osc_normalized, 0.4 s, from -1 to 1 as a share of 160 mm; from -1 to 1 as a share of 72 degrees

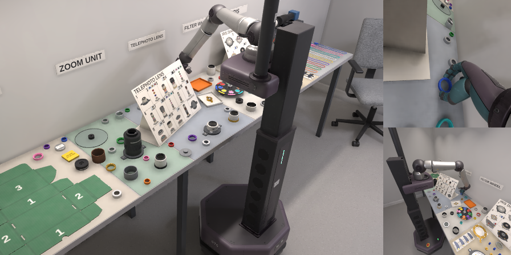R 617 29 16, 0 0 -100, 33 95 0, 38, tips 15 21 124, 24 73 125, 6 74 125, -10 40 64, -21 39 58. Base. Camera -742 1283 1056, 56 -60 -57, -72 -70 3

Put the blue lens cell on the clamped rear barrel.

[-0.047, -0.009, 0.435, 0.000, 0.000, 0.000, 0.54, 0.000, 0.008, -0.003, -0.001, -0.018, -0.005, 0.000, -0.014, -0.006, 0.001, -0.001, -0.023, 0.002, 0.000, -0.014, 0.000, 0.000, 0.000]
